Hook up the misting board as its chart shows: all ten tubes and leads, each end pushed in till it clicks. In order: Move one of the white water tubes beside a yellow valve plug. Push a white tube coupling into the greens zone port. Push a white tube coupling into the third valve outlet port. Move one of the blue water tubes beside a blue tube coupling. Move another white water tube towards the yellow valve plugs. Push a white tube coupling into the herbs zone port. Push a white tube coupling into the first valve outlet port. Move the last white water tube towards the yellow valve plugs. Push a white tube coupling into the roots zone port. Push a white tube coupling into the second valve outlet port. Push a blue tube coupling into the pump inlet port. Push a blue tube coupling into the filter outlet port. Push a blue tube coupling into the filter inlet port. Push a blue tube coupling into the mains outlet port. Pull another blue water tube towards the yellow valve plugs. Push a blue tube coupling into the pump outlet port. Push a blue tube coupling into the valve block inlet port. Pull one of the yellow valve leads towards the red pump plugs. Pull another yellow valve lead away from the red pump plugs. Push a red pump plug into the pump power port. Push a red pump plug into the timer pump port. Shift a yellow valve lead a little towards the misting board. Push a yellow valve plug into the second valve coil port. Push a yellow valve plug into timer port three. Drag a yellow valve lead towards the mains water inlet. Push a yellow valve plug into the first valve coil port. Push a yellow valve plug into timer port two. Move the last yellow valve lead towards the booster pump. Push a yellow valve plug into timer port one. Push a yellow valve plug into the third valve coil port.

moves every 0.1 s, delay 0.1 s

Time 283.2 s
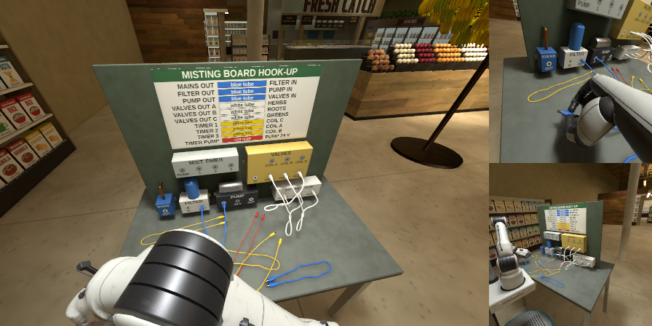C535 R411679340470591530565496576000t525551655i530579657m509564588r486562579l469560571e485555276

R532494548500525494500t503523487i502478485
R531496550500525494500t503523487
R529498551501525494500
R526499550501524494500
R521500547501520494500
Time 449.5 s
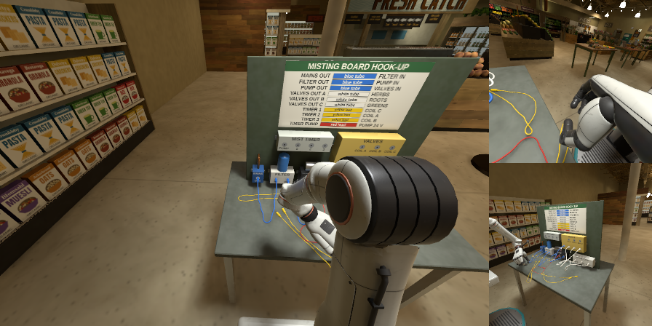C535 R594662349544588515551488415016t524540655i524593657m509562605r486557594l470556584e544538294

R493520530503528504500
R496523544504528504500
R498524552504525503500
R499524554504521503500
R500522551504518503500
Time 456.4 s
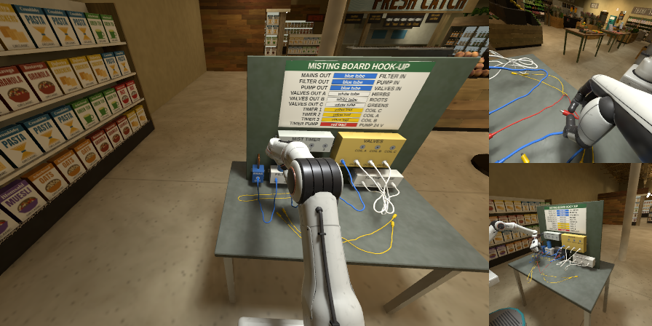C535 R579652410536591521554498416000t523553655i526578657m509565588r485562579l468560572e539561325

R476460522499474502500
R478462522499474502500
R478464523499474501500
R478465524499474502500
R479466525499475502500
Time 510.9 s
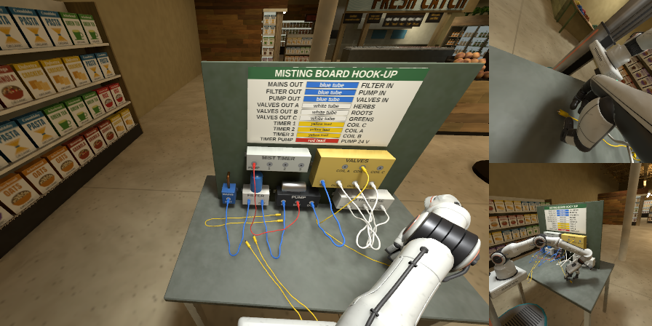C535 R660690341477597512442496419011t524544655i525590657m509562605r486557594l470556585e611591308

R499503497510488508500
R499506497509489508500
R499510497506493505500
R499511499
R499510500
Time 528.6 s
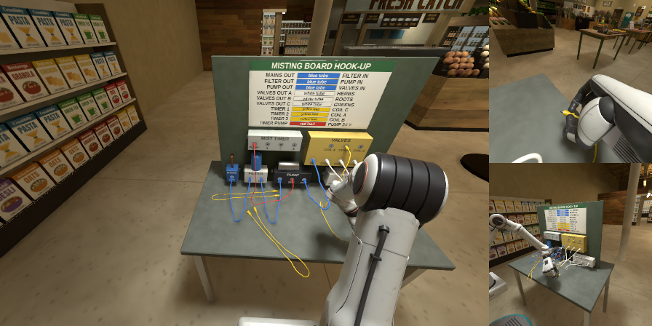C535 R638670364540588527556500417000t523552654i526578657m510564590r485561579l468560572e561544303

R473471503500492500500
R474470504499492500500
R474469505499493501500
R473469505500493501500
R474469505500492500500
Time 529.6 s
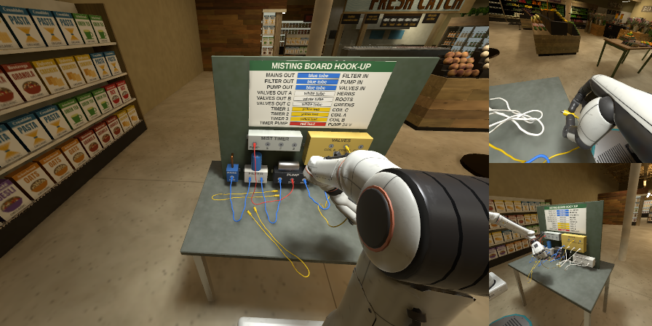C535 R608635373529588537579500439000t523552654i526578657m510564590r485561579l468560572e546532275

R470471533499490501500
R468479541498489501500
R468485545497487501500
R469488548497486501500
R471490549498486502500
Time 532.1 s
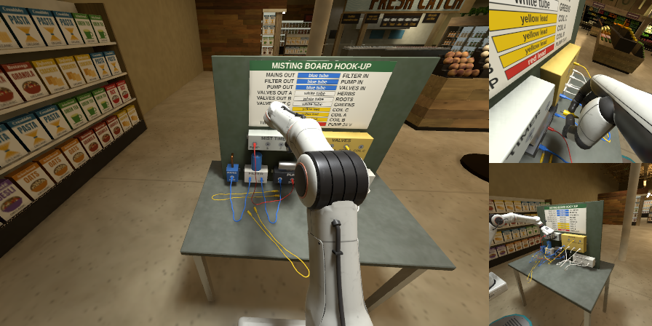C535 R567617441502594535600500496000t524552654i526577657m510564589r485561579l468560572e540549312

R500498519503499500500
R501499519
R501499512502500500500
R501498506
R501498504
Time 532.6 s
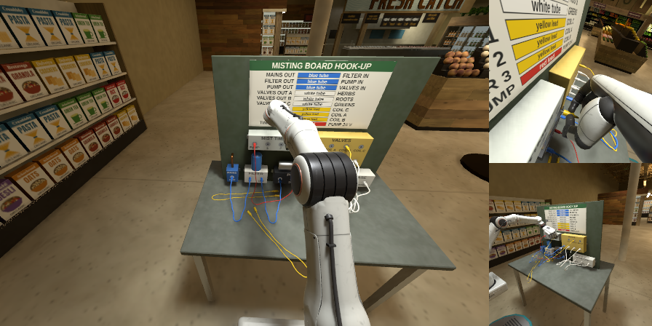C535 R567616448501593538600500497000t524552654i526577657m510564589r485561579l468560572e540553318

R501499504
R500500503
R500499502
hold
hold
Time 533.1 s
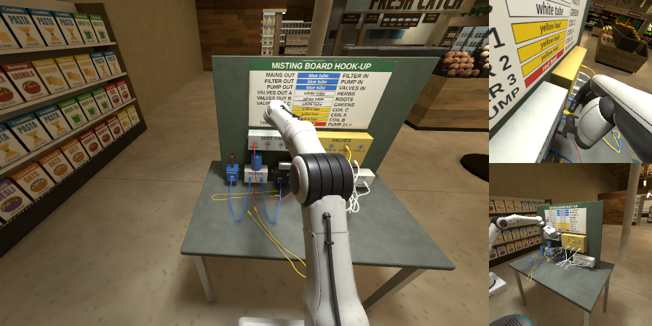C535 R567616450501592538600500496000t524552654i526578657m510564589r485561579l468560572e540555319

hold
R500498502499501500500t507523488i505480486
R500498504
R500499506499502500500
R500499507499503500500
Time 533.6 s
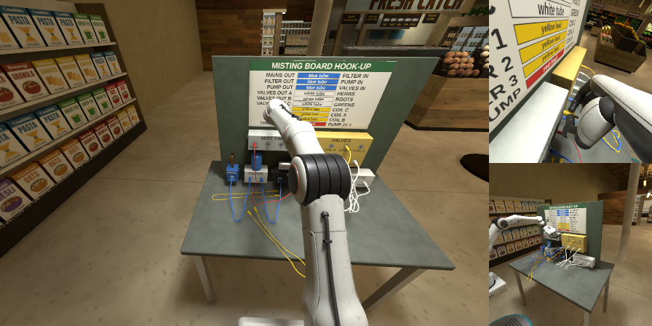C535 R567616451502593537600500495000t524552654i526578656m510564589r485561579l468560572e539557322

R500499507499502500500
R500499506500502500500
R500498504500501500500
R500498504t504522488i505479486
hold
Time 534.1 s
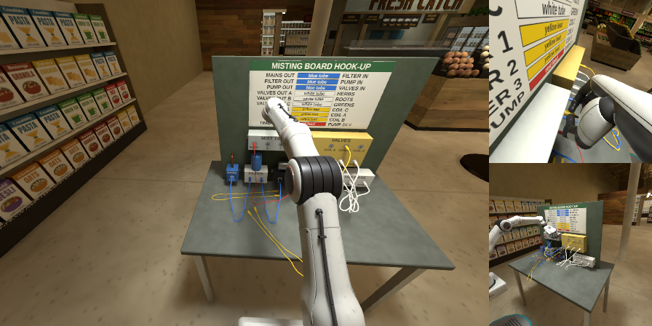C535 R567616453503593536600500491000t523552654i526578656m510564589r485561579l468560572e539560325

hold
R500499501
R500499499t504517492i504483490
Rt501506497i501494497
R500499499t500499500i500501500
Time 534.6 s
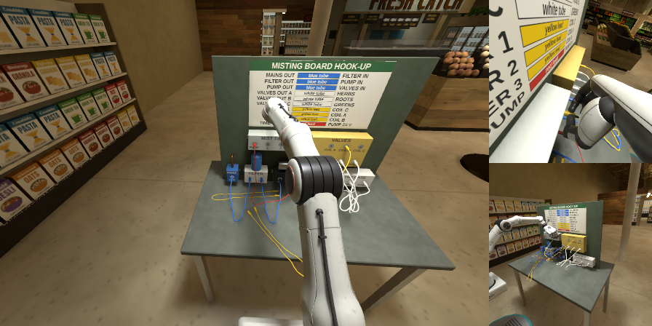C535 R567616452503593536600500491000t523552654i526578657m510564589r485561579l468560572e539560324

Ri500501500
Rt500498500i500502500
Rt500497500i500502500
Rt500494500i499507499m500499502r500499502l500499502
Rt501493500i498510499m500499508l501497506
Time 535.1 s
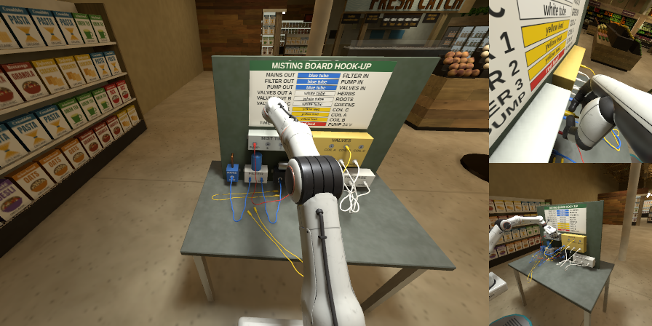C535 R567616452503593536600500491002t522549654i526582657m510564590r485561579l468560572e539560324

Rt502496501i499507500m500497510r500497508l501498504
Rm499499510r500498505l502498507
Rm499500507r501496506l501500504
Rm500500503r501498505l500501504
Ri500499500m500500503l500500502
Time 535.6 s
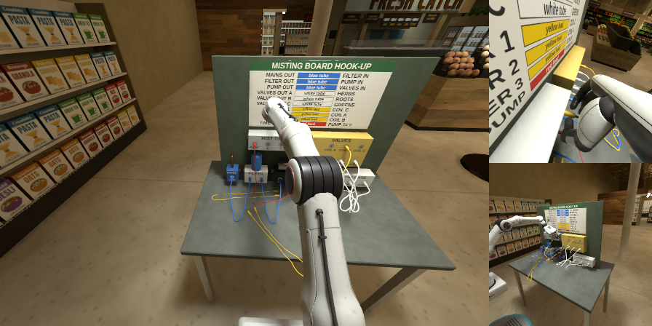C535 R567616452503593536600500491011t524544655i525590657m509562603r486556588l469557581e539560324

Rr500500503l500500502
Rr499501502l501499501
R500498498r499501502l501499501
R500497493l501499501
R500496487l500499501
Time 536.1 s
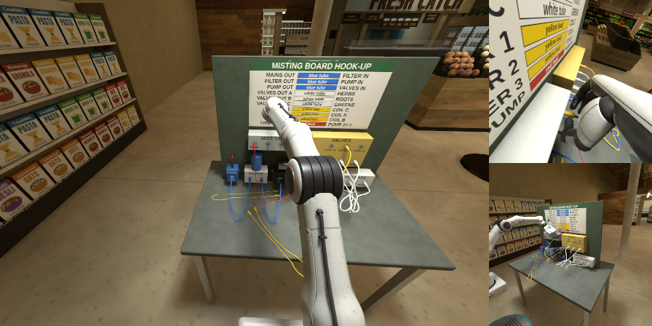C535 R567616451503593536600500491010t524544655i525590657m509561605r486557593l470556584e539559323

R500494479
R499491472
R498486461
R497481453
R498478451
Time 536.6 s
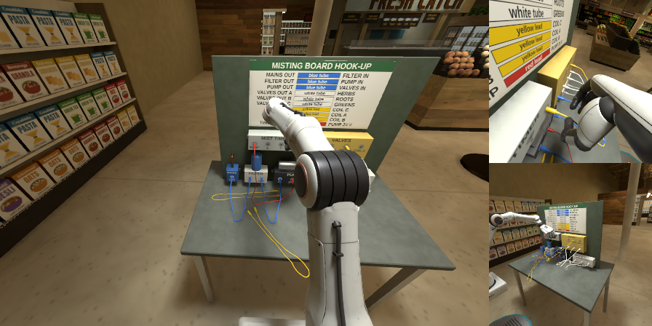C535 R566611434503593537600500492010t524544655i525590657m509561605r486557593l469555584e540545306

R498479455
R499484467499500500500
R499489479
R500494489
R500496495
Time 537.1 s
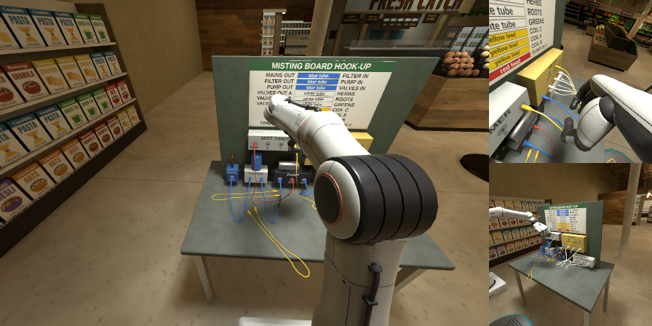C535 R566603419503593537600500492010t524544655i525590657m509561605r486557593l469555584e540537291

hold
hold
hold
B500499500
B497492500
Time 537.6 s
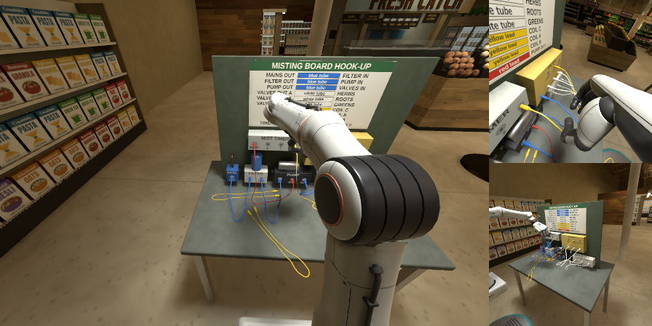C535 R566603419503593536600500492010t524544655i525590657m509561605r486557593l469555584e540537291

B492480500
B487466500
B483455500
B481449500
B480447500
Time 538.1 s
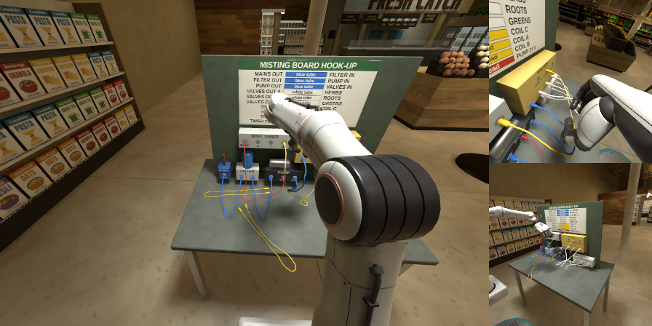C535 R566603418503593536600500491010t524544655i525590657m509561605r486557593l469555584e541537291

B480449500
B483455500
B487465500
B492479500
R498500499500500500500
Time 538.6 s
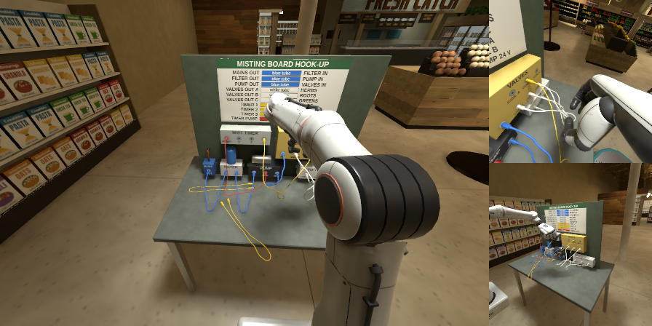C535 R565603419503593537600501492010t524544655i525590657m509561605r486557593l469555584e539537291

hold
R498499500
hold
hold
hold
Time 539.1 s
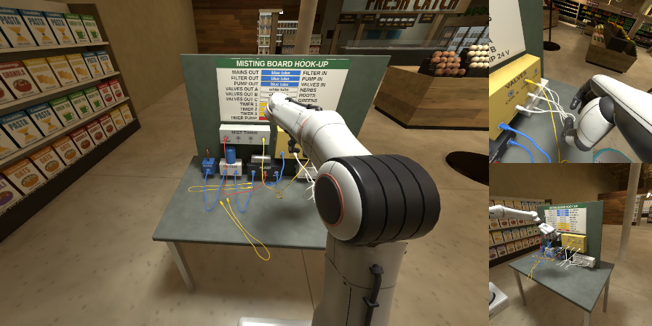C535 R566603419503593536600500492010t524544655i525590657m509561605r486557593l469555584e540537291

hold
R499504494499496498500
R497509489498492496500
R495513485497485492500
R494517483496478489500
R493520480496475488500
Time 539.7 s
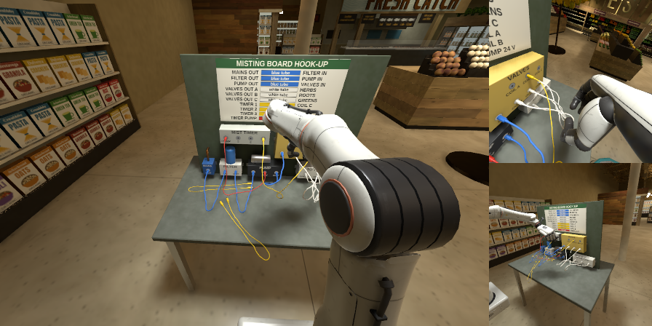C535 R564608414505594533599491509010t524544655i525590657m509561605r486557593l469555584e541534282

R493521479497475489500
R492522478497474490500
R492523477496474491500
R493525475496474492500
R493526475496474493500
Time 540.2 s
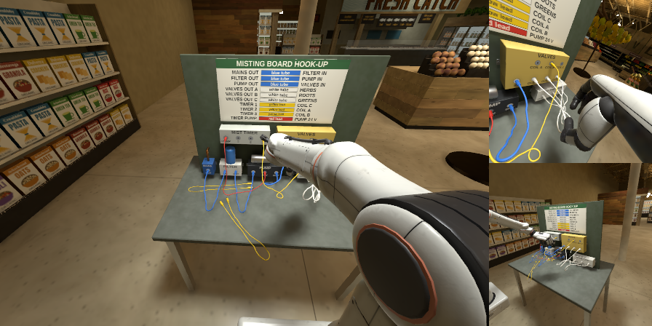C535 R560620403509595530580475555010t524544655i525590657m509561605r486557593l469555584e543531265

R492527474496473494500
R492528473496473494500
R492530472496473495500
R492532472495474497500
R492533471493474498500
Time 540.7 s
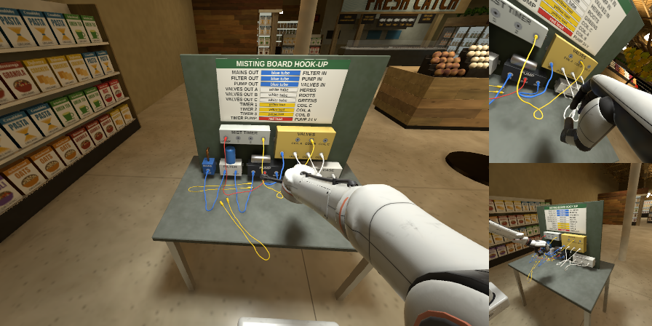C535 R555636389507596527538473588010t524544655i525590657m509561605r486557593l469555584e543531251

R492533472493474499500
R493530476494477501500
R494529478493479502500
R494529478492479503500
R494532477490478505500
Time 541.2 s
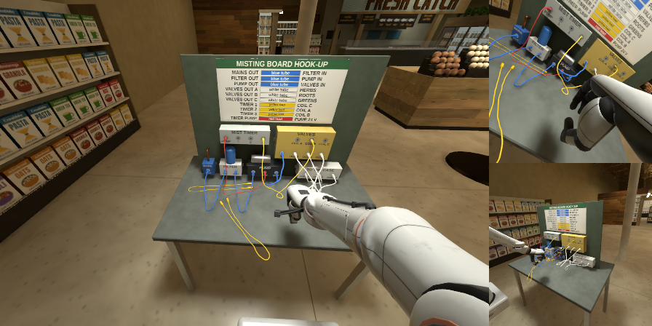C535 R550653374499599516495484599010t524544655i525590657m509561605r486557593l469555584e542531254

R494533477489477507500
R495533478489476508500
R495531480489476510500
R496530482490477511500
R497528485491478511500
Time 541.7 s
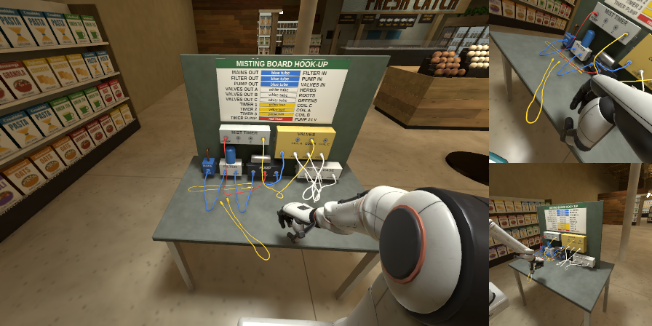C535 R546671361484598493453499588010t524544655i525590657m509561605r486557593l469555584e551533278

R498524488492480510500
R499521492493483509500
R499517495495489506500
R499513497497495504500
R500506498
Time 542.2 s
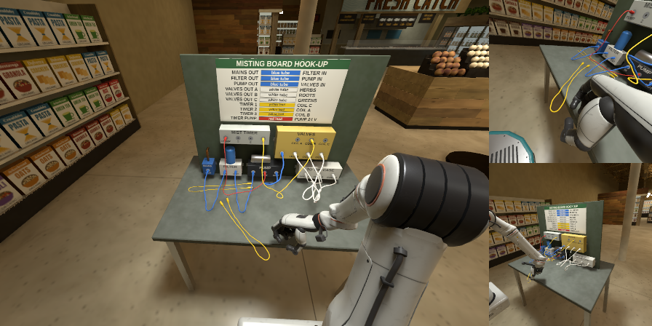C535 R544682354475593475428500570010t524544655i525590657m509561605r486557593l469555584e562542297

hold
R500499499500500500500
hold
R496502499
R487509496
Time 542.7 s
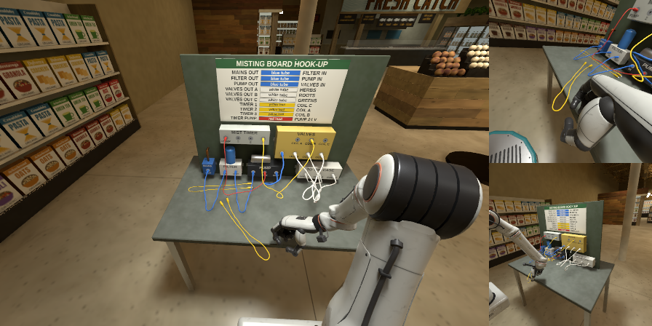C535 R544683354474593474428499569010t524544655i525590657m509561605r486557593l469555584e562542298

R479514493
R477516492
R477516492
R477516491
R480516492500500500500
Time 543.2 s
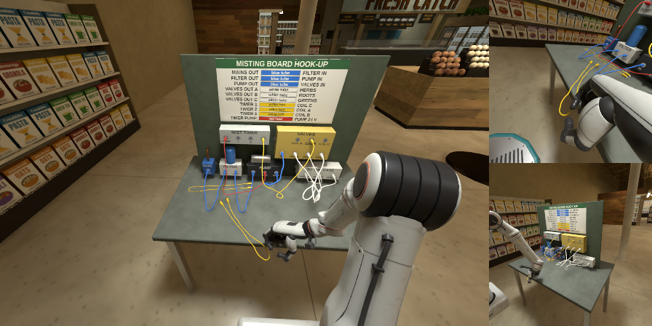C535 R533691351474593473428500569010t524544655i525590657m509561605r486557593l469555584e559544303

R490517496
R498517499
R501516499
R500512499
R500506500
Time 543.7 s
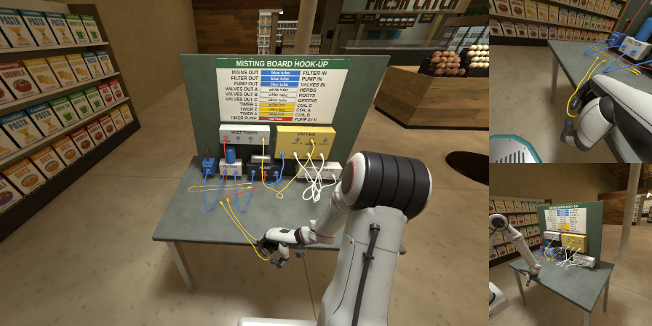C535 R529701349474593473428500569010t524544655i525590657m509561605r486557593l469555584e560548309

Rr500501501
hold
hold
Rt500504500i500495500
Rt500505500
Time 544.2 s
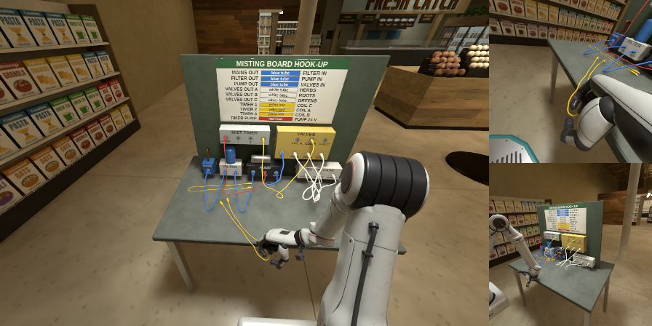C535 R529701350475593475428499569010t524544655i525590657m509561605r485556593l469555584e560548309

Ri501495500
Rt500503500i501495500
Ri500495500
Rt500503500i500494500
Rt500504500i500494500
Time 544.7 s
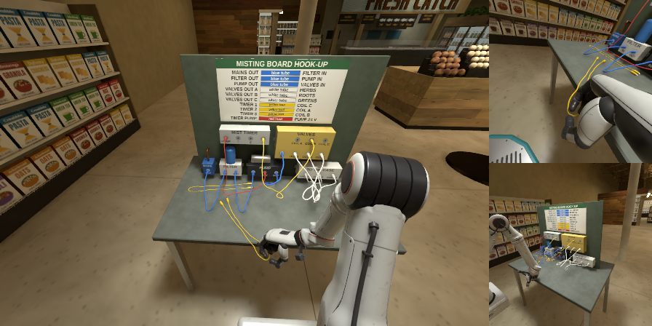C535 R529701350475593475428499569000t524550655i526582657m509561605r485556593l469555584e560548309

Rt500504500i501494500
Rt500504499i501494499
Rt500504500i501494499
Rt500504500i500495499
Rt500504500i500496499
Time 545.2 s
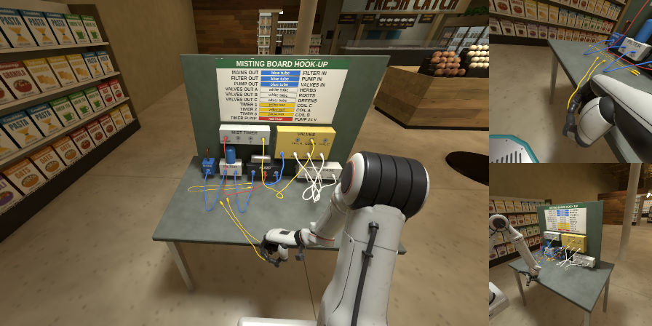C535 R529701350475593475428499569000t524556655i526574658m509561605r485556593l469555584e560548309

Rt500505499
Rt501506499
hold
Rt501506499i501496498
Rt501503498i501496497l501500500
R500501500t501509495i502490494m500501498r500501498l501501498
R500499500t503517490i504483489m500500495r501501496l501501496
R500494500t504524485i505476483r501500496
R500487499t504524485m500500495r500500496l501501496
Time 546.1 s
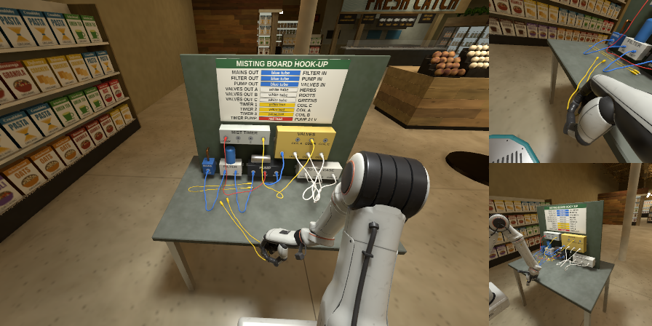C535 R529700350474593474428499569000t524559655i527573657m509562601r486557590l470556581e560548308

R500476500m500500496r500500496l501501497
R500463503m500500496r500501496l501501497
R501454506m500500496r500501496l500501497
R501450509t502506496i501496497m500500496r499501496l500501497
R501460509t501504497i500498498m500500496r499501496l500501497
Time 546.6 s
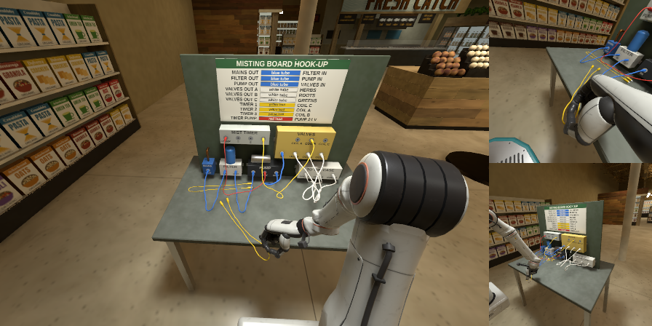C535 R529680352474593474428500569000t524558655i527573657m509562594r486558583l470558575e554538293

R500481504i501498497m500500496r500501496l500501497
R500497500t501506497i501496497m500501496r500501496l500501497
R500500500t501501499i501500499m500501496r500501496l499501497
R500499500500500500500m500502499r499502500l500500499
Rt500500499m500500503r500501503l501499503
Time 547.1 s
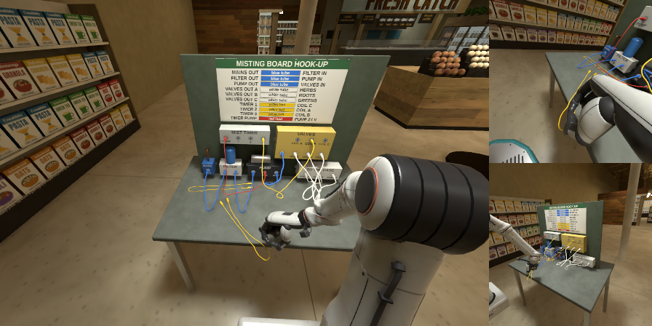C535 R529675353475593473428500569000t524558654i528576656m509563588r486559578l468560571e553537290

Rm500499505r500500505l501498505
Rm500499505r500499505l501498504
Rm500500504l501499503
R500500500m500500503r500500502
Rl501500501
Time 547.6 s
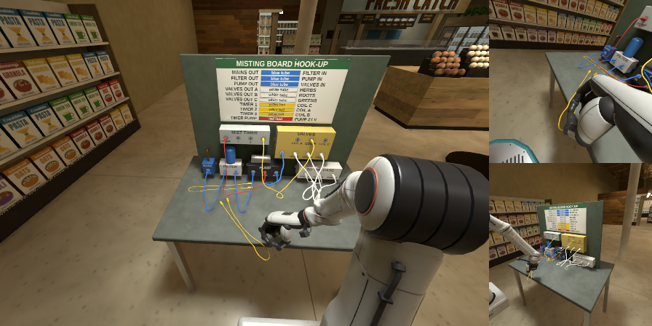C535 R529675353475593473428500569000t524557654i528576656m509563595r486559585l469557577e553537290

Rr500500501
hold
Rt501502500
R500501499501500500500m500500501l501500501
R500508497504497497500t500497500i499503500m500500503r500499502l501499502
R500516496507494494500t500489501i498510501m500499506r500500503l501498504
R499521495509493493500t500484502i498515500m500500508r500500503l500499506
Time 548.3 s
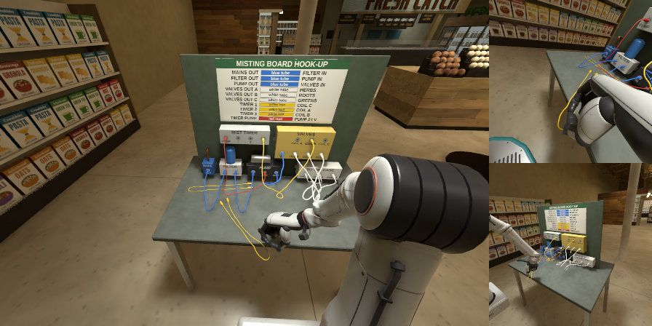C535 R529679353480595478425499566000t524553654i527580656m509562600r486558588l470556580e553537291

R499521494509494493500t500489500i498512500m500499505r499500503
R499520494509494493500i499505500m499500503r499500503l500500503
R500520495510493493500r500500503
R500521494510493493500r500499502
R500520494509494493500t500501500r500499502
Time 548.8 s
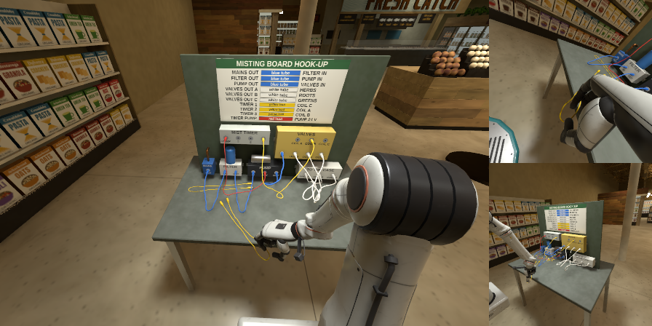C535 R529691351494600493417499556013t524542654i525591657m508561605r486558592l470556585e552538293

R500519496506496496500
R500518498
R501516500
R500515500
R500513499
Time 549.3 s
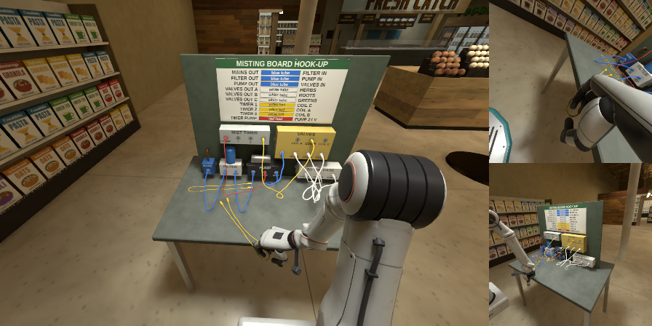C535 R530701351498600498415499553012t524543654i525591657m508561605r486557594l470556585e553542302

R500511499
R501506500
hold
R500499499
Ri499499500
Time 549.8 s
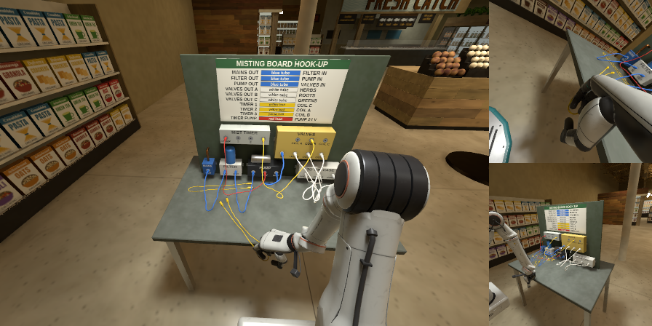C535 R530705351498600498415499553012t524543654i525591657m508561605r486557594l470556585e554544305

R500499499500500499500t500502500i500497500
Rt500504500i500495500
Ri500494499
Rt500503500i500494499
Rt500502500i501495500
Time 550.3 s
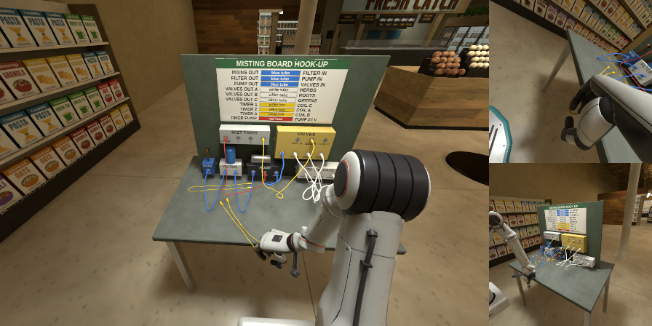C535 R530704351499600498415500553005t524547654i525586657m508561605r486557594l470556585e554544304

Rt500502500i500495500
Rt500503500i500495500
Rt500503500i500494500
Rt500504500i501494499
Rt500504500i501494499
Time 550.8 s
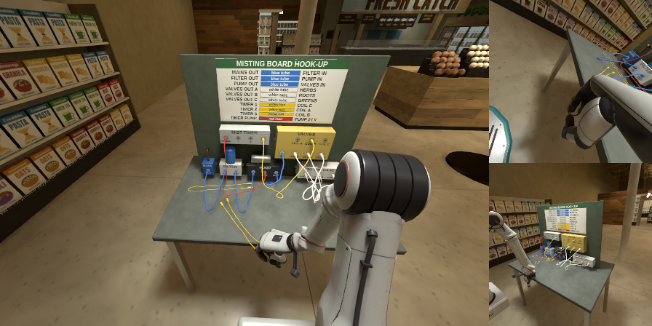C535 R530704351499600498415500553000t524551655i526579657m509561605r486557594l470556585e554544304

Rt500504500i501494499
Rt500504500
Rt500504500i500495499
Rt500505500
Rt501505499
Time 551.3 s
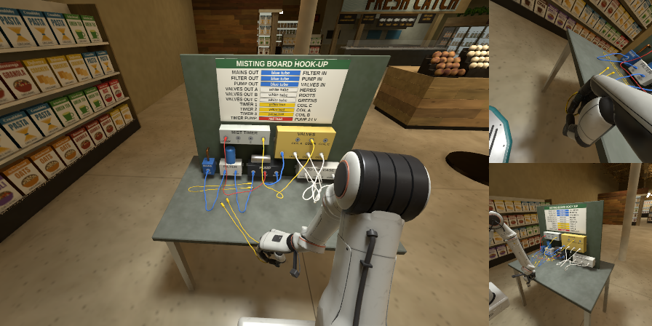C535 R530704351499600498415500553000t524555656i526575658m509561605r486557594l470556585e554544304

Rt501502498i501498498
Rt501504497i501495497m500501498r500500498l500500498
Rt501507496i501493496m500500495r500500496l501500496
Ri501492496r500500496l501501496
Rm500500495r500500496l501501496
